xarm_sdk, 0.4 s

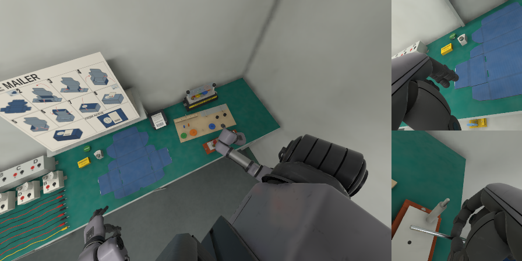R 174 -413 879, 0 0 -100, -58 -82 0, 0, tips 15 37 108, 21 51 110, 5 45 63, -12 43 56, -28 41 50. L 381 347 1005, 0 0 -100, -100 0 0, 96, tips 15 12 123, 26 -105 124, 5 -106 125, -16 -106 122, -40 -102 103. Base. Camera 198 -42 1729, 24 -27 -93, -74 -67 0
right.set_servo_cartesian([174.2, -413.5, 878.6, 179.9, 0.0, -35.2])
right.set_gripper_position(0)
right.move_thumb(15.3, 37.4, 108.3)
right.move_index(21.2, 50.6, 109.6)
right.move_middle(5.0, 45.0, 62.9)
right.move_ring(-11.8, 43.1, 55.9)
right.move_little(-27.9, 40.6, 50.5)
left.set_servo_cartesian([381.5, 347.1, 1005.3, -179.9, 0.0, -90.0])
left.set_gripper_position(850)
left.move_thumb(15.0, 12.0, 123.1)
left.move_index(25.9, -105.4, 124.4)
left.move_middle(5.0, -106.2, 125.3)
left.move_ring(-16.1, -106.3, 121.7)
left.move_little(-39.7, -102.0, 103.2)
base.move(0.0, 0.0, 0.0)

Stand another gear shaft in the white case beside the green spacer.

right.set_servo_cartesian([173.4, -413.5, 838.2, 179.9, -0.1, -35.2])
right.move_thumb(15.8, 41.4, 107.3)
right.move_index(21.2, 44.6, 104.8)
right.move_middle(5.0, 45.1, 62.9)
right.move_ring(-11.7, 43.1, 56.0)
right.move_little(-27.6, 40.7, 50.4)
left.set_servo_cartesian([381.0, 347.5, 1005.3, -180.0, 0.0, -90.0])
